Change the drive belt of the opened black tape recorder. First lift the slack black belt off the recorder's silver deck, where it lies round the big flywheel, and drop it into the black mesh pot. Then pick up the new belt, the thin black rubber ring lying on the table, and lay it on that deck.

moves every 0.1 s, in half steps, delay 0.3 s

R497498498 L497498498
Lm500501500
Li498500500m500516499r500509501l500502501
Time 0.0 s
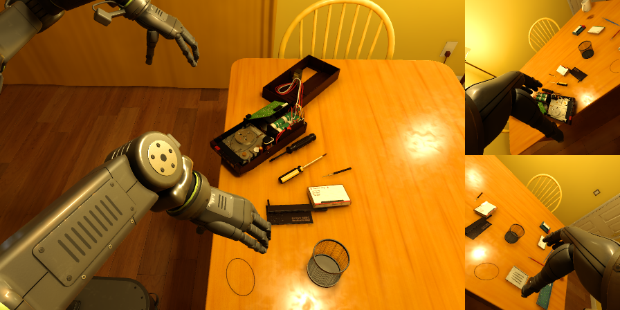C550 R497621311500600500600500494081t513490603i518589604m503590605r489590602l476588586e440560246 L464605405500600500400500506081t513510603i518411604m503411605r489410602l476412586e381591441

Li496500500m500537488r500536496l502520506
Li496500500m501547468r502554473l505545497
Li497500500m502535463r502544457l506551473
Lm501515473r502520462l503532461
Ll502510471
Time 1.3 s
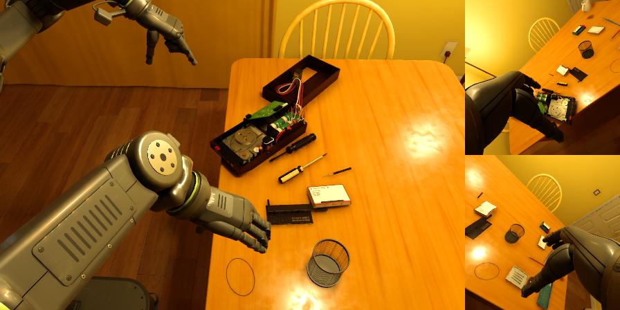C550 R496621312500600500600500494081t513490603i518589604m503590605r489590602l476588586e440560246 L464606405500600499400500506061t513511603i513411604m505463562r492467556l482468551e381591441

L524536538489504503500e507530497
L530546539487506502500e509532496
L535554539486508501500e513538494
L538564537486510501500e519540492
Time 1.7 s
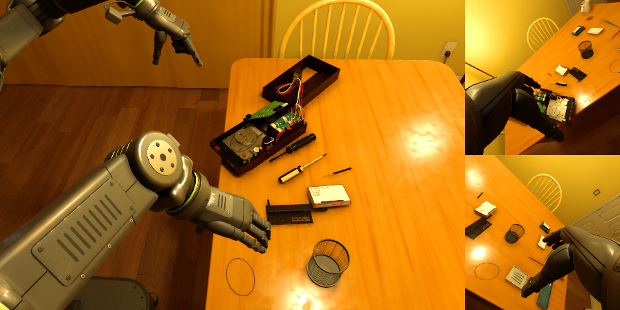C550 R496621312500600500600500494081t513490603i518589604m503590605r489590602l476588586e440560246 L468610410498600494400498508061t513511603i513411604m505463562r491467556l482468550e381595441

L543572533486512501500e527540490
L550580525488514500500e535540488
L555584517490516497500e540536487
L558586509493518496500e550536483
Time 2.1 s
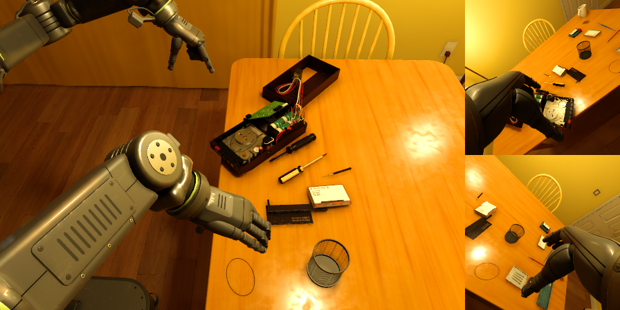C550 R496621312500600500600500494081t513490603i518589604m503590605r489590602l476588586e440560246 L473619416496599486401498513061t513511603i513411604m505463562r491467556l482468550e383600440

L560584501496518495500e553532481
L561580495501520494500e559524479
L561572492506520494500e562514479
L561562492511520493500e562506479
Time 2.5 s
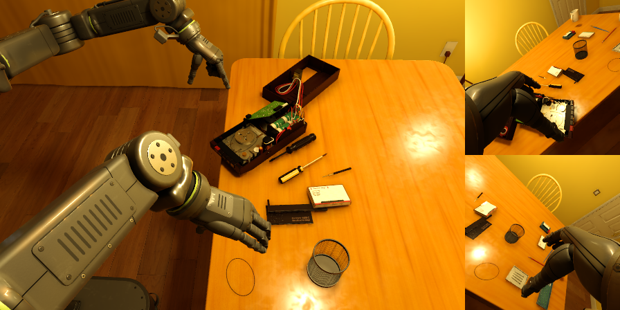C550 R496621312500600500600500494081t513490603i518589604m503590605r489590602l476588586e440560246 L483634419495598480403500523061t513511603i513411604m505463562r491467556l482468550e389606438

L557552494514518492500e562500479
L552540499516518493500e557494478
L546530502517516494500e553488481
L539520505519514492500e547486484
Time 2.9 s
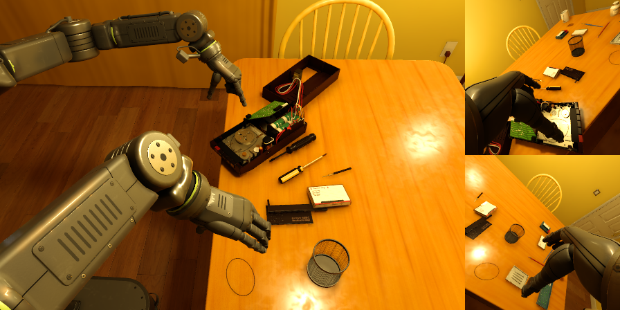C550 R496621312500600500600500494081t513490603i518589604m503590605r489590602l476588586e440560246 L495648419496599485407501536061t513511603i513411604m505463562r491467556l482468550e402609434

L534512506517512494500e537486485
L525506508515508495500e531488488
L518502506512506496500e522492490
L510500503e513494494
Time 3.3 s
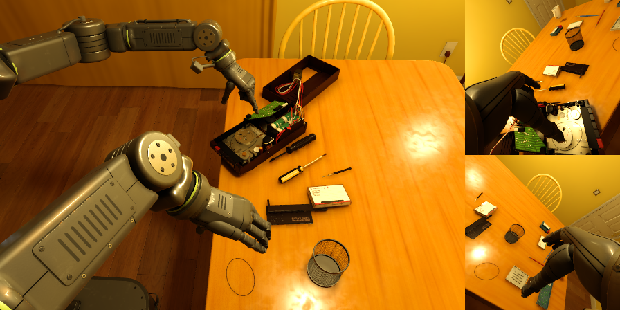C550 R496621312500600500600500494081t513490603i518589604m503590605r489590602l476588586e440560246 L503652420498600495410501544061t513511603i513411604m505463562r491467556l482468550e410607431

hold
hold
hold
hold
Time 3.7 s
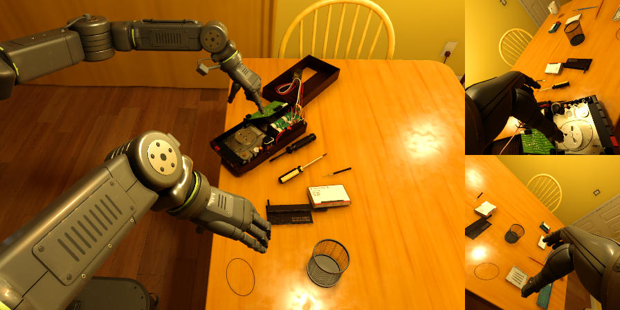C550 R496621312500600500600500494081t513490603i518589604m503590605r489590602l476588586e440560246 L506653421500600500411500547061t513511603i513411604m505463562r491467556l482468550e412605430

hold
hold
L495496497
hold
L495496497
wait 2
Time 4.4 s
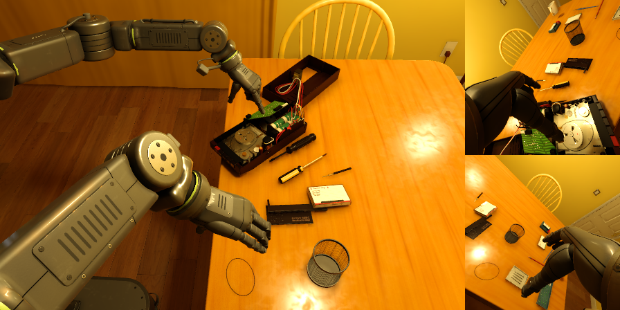C550 R496621312500600500600500494081t513490603i518589604m503590605r489590602l476588586e440560246 L506653421500600500411500546061t513511603i513411604m505463562r491467556l482468550e412605430

R496500491 L498504496t500496501i500503501
R496500484 L498512496t500492501i500508501
R494498475 L498520496t500489497i500511497
R491498472 L497526498t500488491i500513489
R490498466 L497530498t500488487i500511487
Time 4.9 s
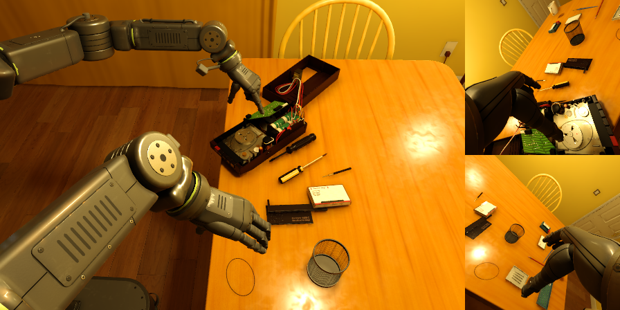C550 R496621311500600500600500494081t513490603i518589604m503590605r489590602l476588586e440560245 L506654421500600500411500546055t513507604i513415605m505463562r491467556l482468550e412605430

R491500464 L497532498t500490489i500509490
R489500461 L498536499t501489494i501510496
R488498458 L498540499t501490498i501510499
R488498453 L499542497t501488499i501512500
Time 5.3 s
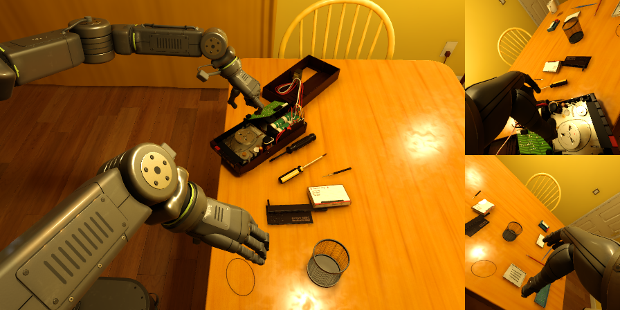C550 R495621306500600500600500494081t513490603i518589604m503590605r489590602l476588586e439560241 L505658421500600500411500547033t513492594i513430594m505463562r491467556l482468550e412607430

R489498452 L498544496i501511500
R489498452 L497546498i501505500
R487498452 L497546498t500497500i500504500
R487498452 L497546498t500498500i500501499
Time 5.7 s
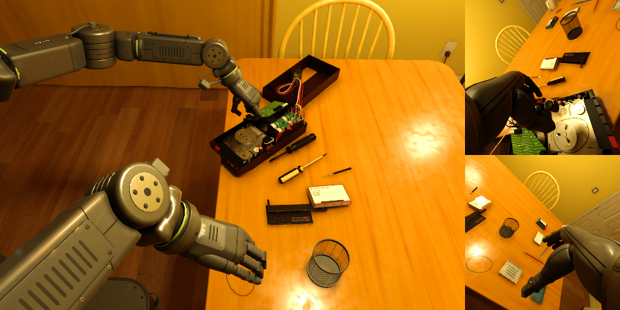C550 R494621299500600500600500494081t513490603i518589604m503590605r489590602l476588586e437559235 L506665421500600500411500546014t514480591i514443592m505463562r491467556l482468550e413609429

R487500452 L497544498t500503499i501505498m500500499r500499499l501499499
R488500451 L498544496t500501500i500502500m500500501r500499500l501500500
R489500452 L497546498t500497500
R488500453 L499546497t500496501
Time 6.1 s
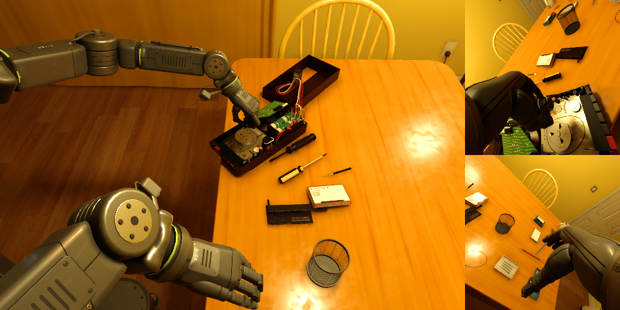C550 R492621292500600500600500494081t513490603i518589604m503590605r489590602l476588586e434559228 L506674421500600500411500546007t514475590i515447591m505463562r491467556l482468550e414613427

R488498453 L498544499t500499500
R489498456 L497542498t501499499i501503499m500500499r500500499l500500499
R490498459 L497538498t500499500i500500499m501500500r500501500
R489500463 L497534498t500499499i500501499
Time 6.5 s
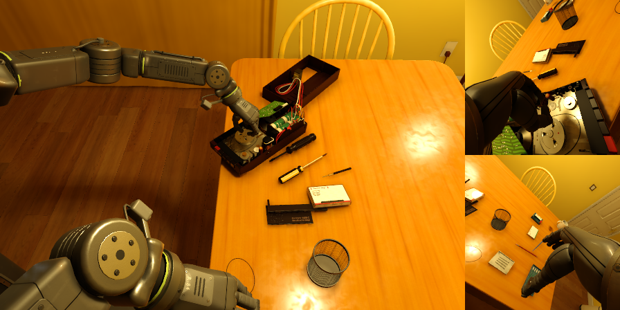C550 R491621284500600500600500494081t513490603i518589604m503590605r489590602l476588586e430560221 L506682421500600500411500546005t514474591i515449592m505464562r492466556l482468550e415617424

R489500468 L498530499t500499500i500499500
R491500472 L498526499i500499501
R492498474 L498522499m499500500l500500501
R493498477e490498489 L498518496
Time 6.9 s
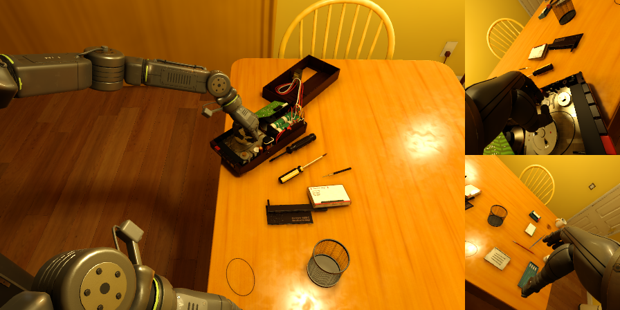C550 R489621277500600500600500494081t513490603i518589604m503590605r489590602l476588586e426561215 L505689421500600500411500547004t515473590i515450591m506464562r492467556l482467550e417621421

R495498481 L498514496
R496500488 L497508498r500499500
hold
hold
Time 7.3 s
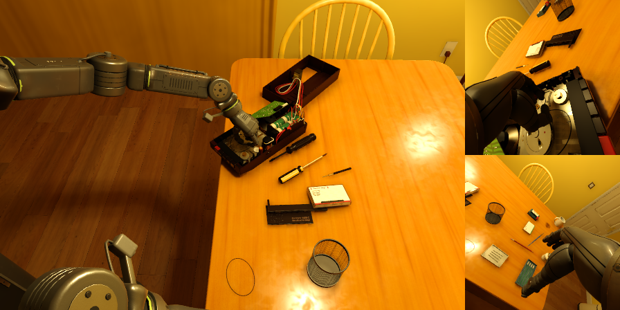C550 R488621273500600500600500494081t513490603i518589604m503590605r489590602l476588586e424561212 L506693421500600500411500547004t515472590i515449592m505464562r492467556l482468550e418623418

L498498499
hold
hold
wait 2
R497498498
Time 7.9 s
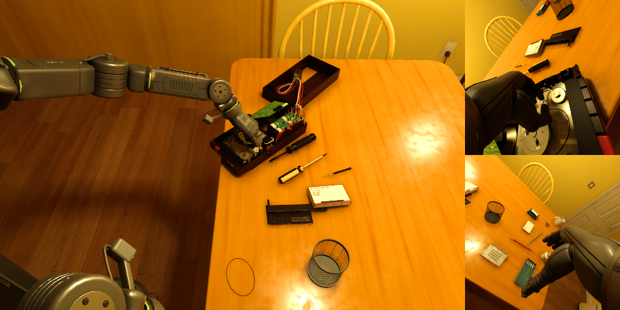C550 R488621272500600500600500494081t513490603i518589604m503590605r489590602l476588586e423561211 L506694421500600500411500546003t515472590i515449592m505464562r492466556l482467550e419623418

R496496495
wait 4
L497502501
L496512502
L497522505
L496530502
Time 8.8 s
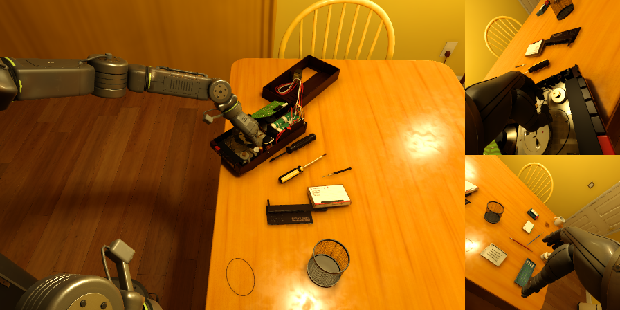C550 R488621272500600500600500494081t513490603i518589604m503590605r489590602l476588586e423561211 L506694421500600500411500546003t515472590i515449592m505464562r492466556l482467550e419623418

L497530501
L497524498
L497516498
L497510498
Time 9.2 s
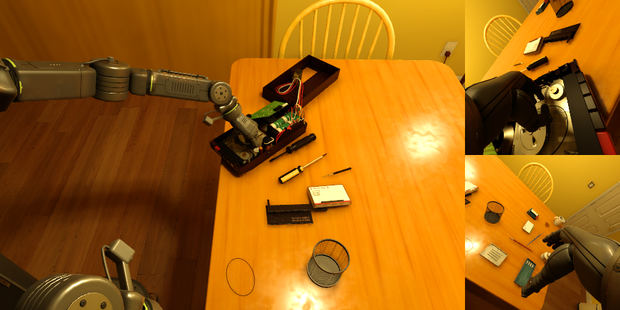C550 R488621272500600500600500494081t513490603i518589604m503590605r489590602l476588586e423561211 L505697422500600500411500546003t515472590i515449592m505464562r492466556l482467550e420625415

L497506498
L497504498
R498500499 L497504498500500500500
L498502499t500500501
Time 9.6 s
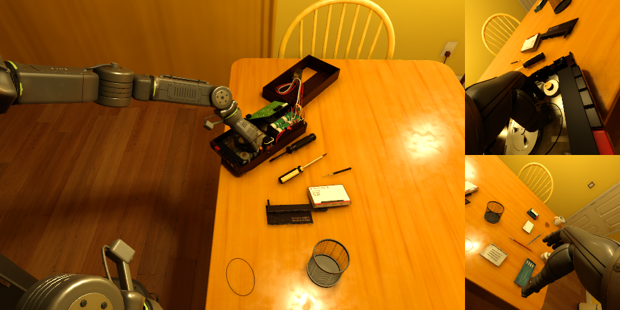C550 R488621272500600500600500494081t513490603i518589604m503590605r489590602l476588586e423561211 L505701422500600500411500546003t515472590i515449592m505464562r492466556l482467550e422627412

hold
Li499499501
hold
hold
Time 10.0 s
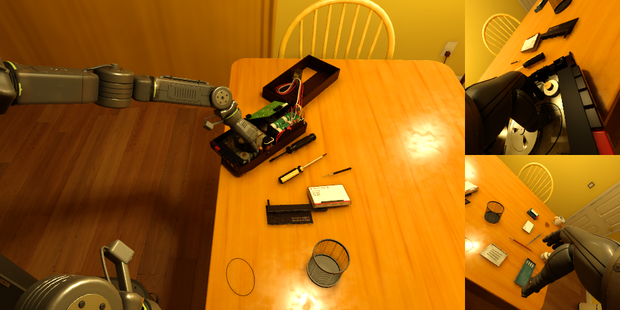C550 R488621271500600500600500494081t513490603i518589604m503590605r489590602l476588586e423561211 L505701422500600500411500546003t515472590i515450591m505464562r492466556l482467550e423627411

Lt500496501i500504501
L497500498
Lt500496500i500505500
Lt500496500i501505500
hold
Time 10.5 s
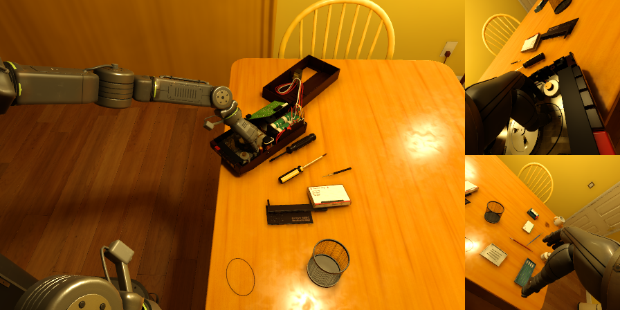C550 R488621271500600500600500494081t513490603i518589604m503590605r489590602l476588586e423561211 L506701422500600500411500547000t514470590i515451592m505464562r492466556l482467550e423627411

Lt500497500i501504500
L496500500t500496500i500504499
Lt500495500i500504499
Li500504499
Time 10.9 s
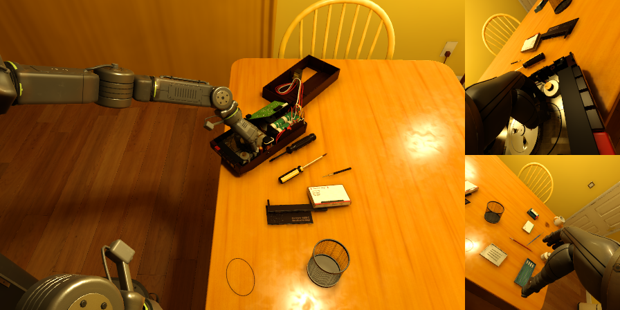C550 R488621272500600500600500494081t513490603i518589604m503590605r489590602l476588586e423561211 L506701421500600500411500546000t515466591i516456592m505464562r492466556l482467550e423627411

Lt501498498i501503498r500500499l500500499
Lt501495496i501506496m500500498r500500497l501500498
Lm500500497
L496500500l501500498
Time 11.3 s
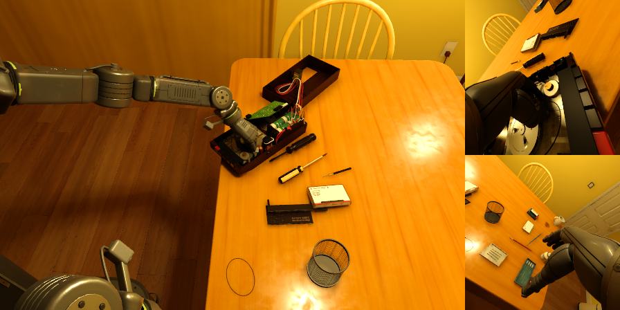C550 R488621271500600500600500494081t513490603i518589604m503590605r489590602l476588586e423561211 L505701421500600500411500546000t514465592i516457592m505464562r492466556l482467550e423627411

Lm500500497r500500498l500500498
Lr500500498l500500498
Lm500500497r500500498l500500498
Lr500500498l500500498
Lm500500497r500500498l500499498
L496498500r500499498
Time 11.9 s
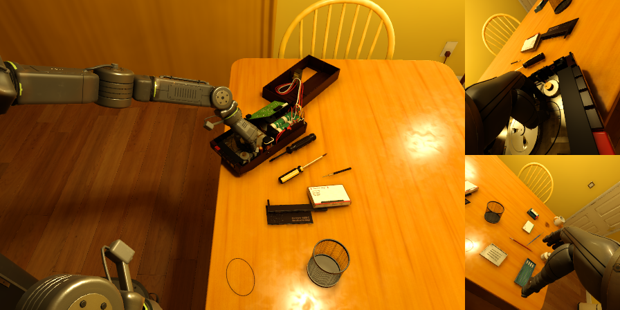C550 R488621272500600500600500494081t513490603i518589604m503590605r489590602l476588586e423561211 L506701421500600500411500546000t514466591i516457592m505464557r492466551l482467546e423627411

L496490500m500499498
L496478500l500499499
L496462502r500499499
L497450505
L498450508
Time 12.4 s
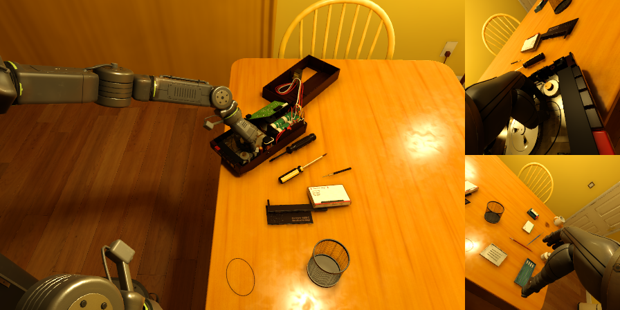C550 R488621272500600500600500494081t513490603i518589604m503590605r489590602l476588586e423561211 L505701422500600500411500546000t514466591i516457592m505463554r492465549l482466545e422627412

L498456511
L498472508
L498484503
hold
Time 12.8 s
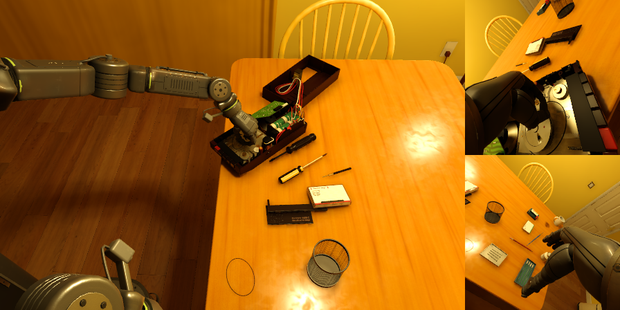C550 R488621272500600500600500494081t513490603i518589604m503590605r489590602l476588586e423561211 L505693423500600500411500546000t514466591i516457592m505463554r492465548l482466544e419624417

hold
hold
L495494504
L494488510
L490476524498500496500
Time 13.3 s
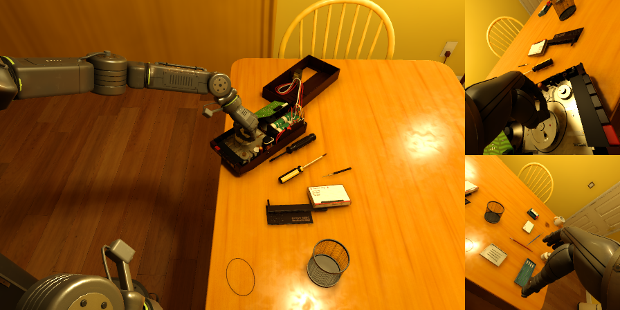C550 R488621272500600500600500494081t513490603i518589604m503590605r489590602l476588586e423561211 L505691424500600500411500546000t514466591i516457592m505463554r492465548l482466544e418622419

L487464534496500491500
L482448545494498487500
L479432550491498480500
L480418549486498473500
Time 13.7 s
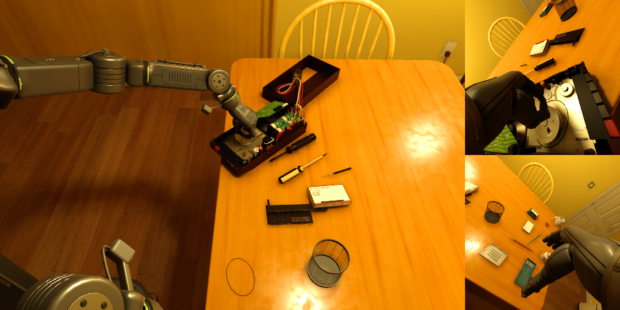C550 R488621272500600500600500494081t513490603i518589604m503590605r489590602l476588586e423561211 L505689427501600499411501546000t514466591i516457592m505463554r492465548l482466544e418622419

L482408538483500466500
L489402519482500464500
L498402496482498464500e450478533
L510412468484498467500
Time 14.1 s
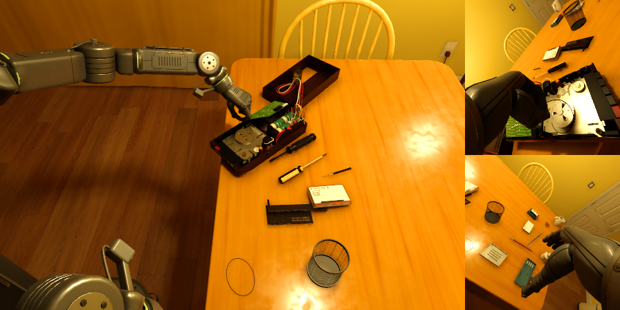C550 R488621272500600500600500494081t513490603i518589604m503590605r489590602l476588586e423561211 L502677435513599493412515545000t514466591i516457592m505463554r492465548l482466544e411619426

L520424442486498473500
L532442415490498482500
L541456396493498489500
L547470382495498492500
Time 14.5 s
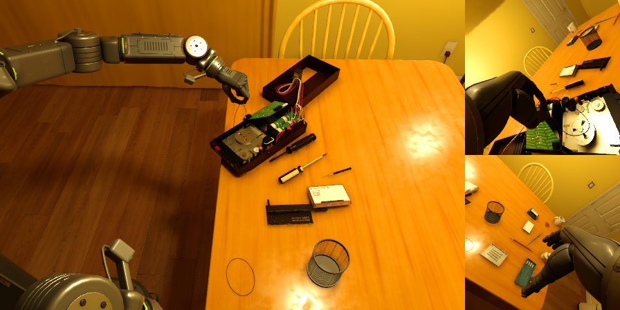C550 R488621272500600500600500494081t513490603i518589604m503590605r489590602l476588586e423561211 L503662434533593484417536542000t514466591i516457592m505463554r492465548l482466544e401615432

L550476374497498493500
L551482367497498493500e548502478
L551484367
L553486369499498495500
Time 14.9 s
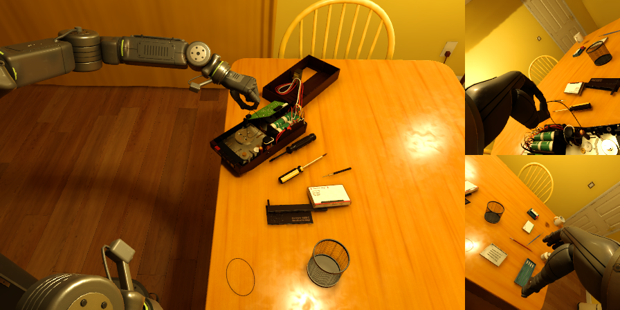C550 R488621272500600500600500494081t513490603i518589604m503590605r489590602l476588586e423561211 L511655416539590481419543539000t514466591i516457592m505463554r492465548l482466544e402614432

L553486369
L553486369498498496500
L551486367498498496500
L552486370498498496500
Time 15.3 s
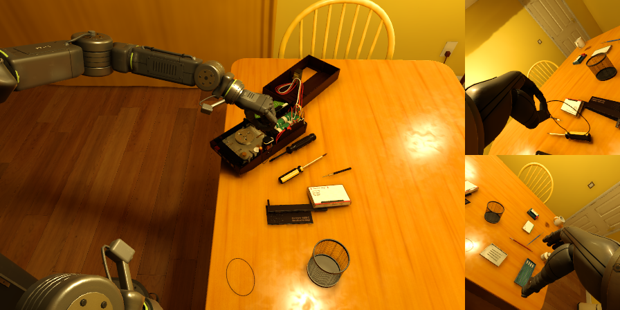C550 R488621272500600500600500494081t513490603i518589604m503590605r489590602l476588586e423561211 L520653394542589481419546538000t514466591i516457592m505463554r492465548l482466544e410615428

L552486370499498495500
L552490370
L552492370498498496500
L552496370499496497500
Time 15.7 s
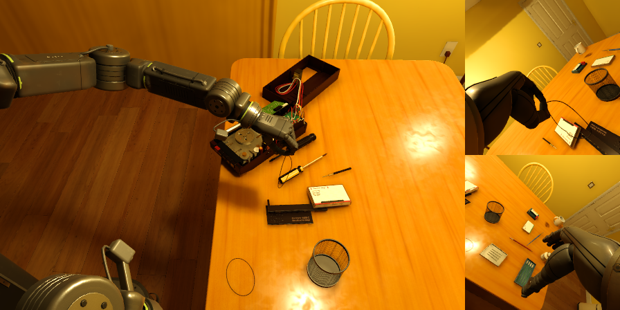C550 R488621272500600500600500494081t513490603i518589604m503590605r489590602l476588586e423561211 L531650369543588480420548536000t514466591i516457592m505463554r492465548l482466544e425620415

L551496372499496497500
L547500379
L542500390499498497500
L534502411
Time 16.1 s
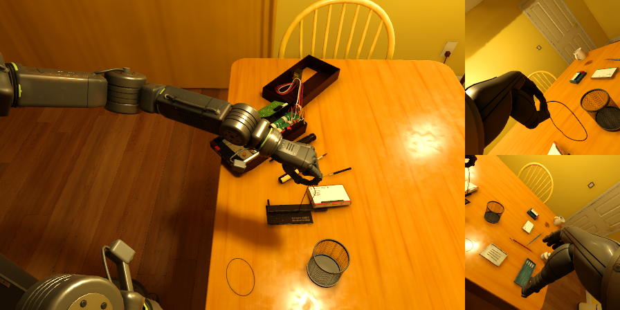C550 R488621272500600500600500494081t513490603i518589604m503590605r489590602l476588586e423561211 L541650347545587480420549535000t514466591i516457592m505463554r492465548l482466544e435624397

L528502430
L518502455
L509502473
L503500488
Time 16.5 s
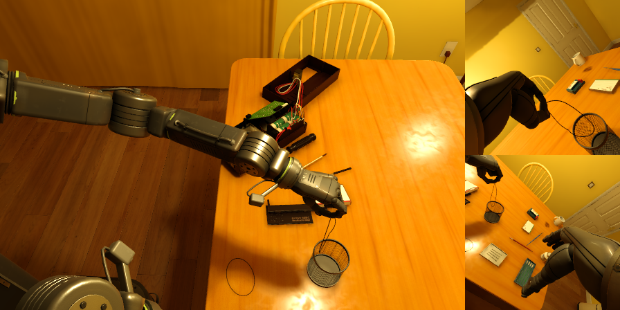C550 R488621271500600500600500494081t513490603i518589604m503590605r489590602l476588586e423561211 L547650331546587480420550534000t514466591i516457592m505463554r492465548l482466544e441624384

hold
hold
L496498500
hold
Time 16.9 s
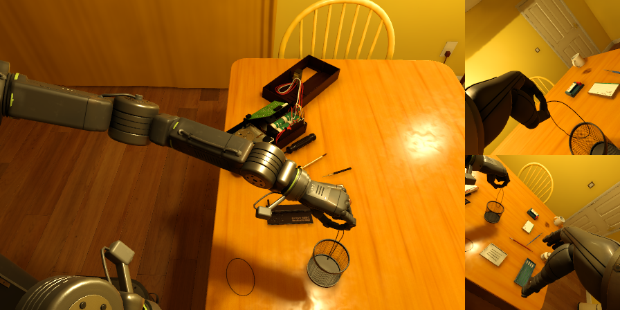C550 R488621271500600500600500494081t513490603i518589604m503590605r489590602l476588586e423561211 L550650326546587480420550534000t514466591i516457592m505463554r492465548l482466544e444622377

hold
hold
hold
hold
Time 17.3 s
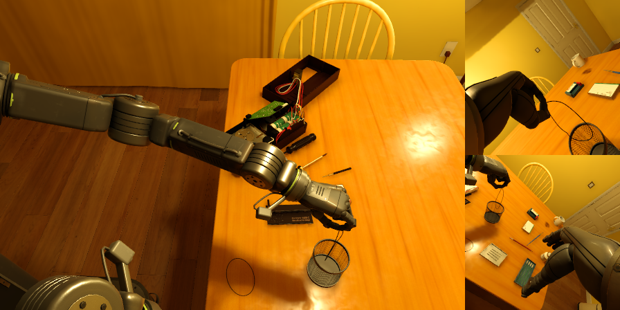C550 R488621271500600500600500494081t513490603i518589604m503590605r489590602l476588586e423561211 L549650326546586480420550534000t514466591i516457592m505463554r492465548l482466544e444622376

hold
hold
hold
hold
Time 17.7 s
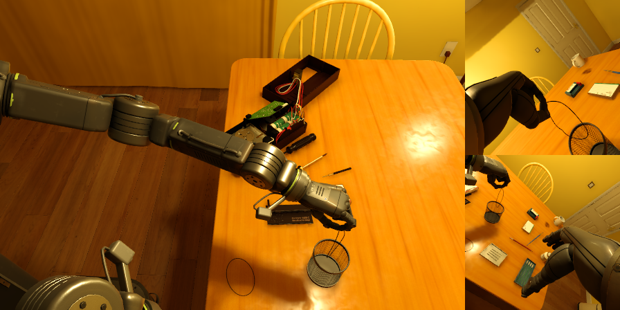C550 R488621271500600500600500494081t513490603i518589604m503590605r489590602l476588586e423561211 L549650326546586480421550534000t514466591i516457592m505463554r492465548l482466544e444622376

hold
hold
hold
hold
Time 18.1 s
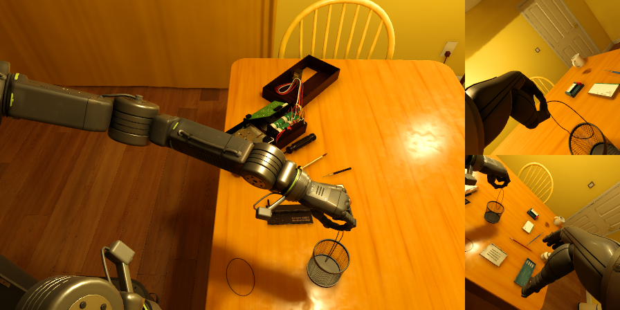C550 R488621271500600500600500494081t513490603i518589604m503590605r489590602l476588586e423561211 L549650326546586480421550534000t514466591i516457592m505463554r492465548l482466544e444622376

hold
hold
hold
hold
